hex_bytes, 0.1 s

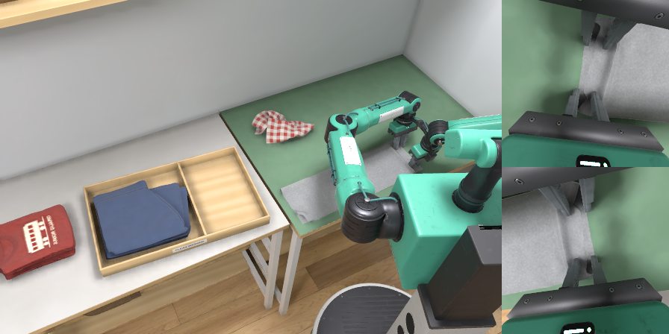R 689 1370 1192, -9 98 16, 89 1 45, 23. L 646 1370 1283, 7 98 -17, -90 -1 -44, 23. Base. Camera 2166, 2 76 64, 100 -3 0

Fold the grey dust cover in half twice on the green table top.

8018217FE81F801806BD48067D87FA7D78007F7BD7800800800
